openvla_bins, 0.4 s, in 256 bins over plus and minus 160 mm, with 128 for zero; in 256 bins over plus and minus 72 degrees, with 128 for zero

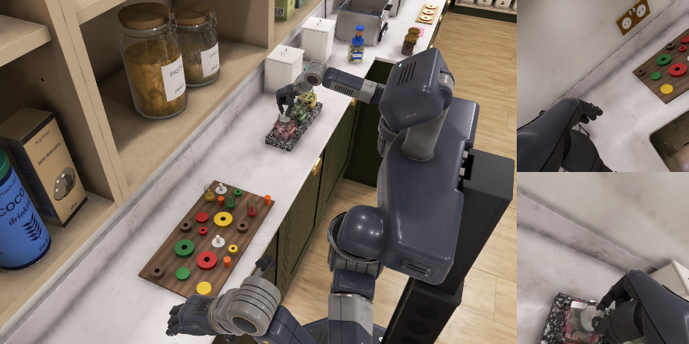R 101 -229 1582, 0 73 68, -71 -48 52, 1, tips 15 35 125, 16 57 126, 6 45 62, -10 42 56, -22 42 51. L -101 313 820, 0 73 68, 90 30 -32, 96, tips 15 12 123, 21 -106 124, 4 -106 125, -13 -107 122, -28 -104 102. Base. Camera 1047, 0 -73 -68

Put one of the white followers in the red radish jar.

128 130 131 128 128 128 0 128 120 130 127 137 131 128 128 128 128 128 128 128 128 128 128 128 128 128 128 128 255 128 128 128 128 128 128 128 128 128 128 128 128 128 128 128 128 128 128
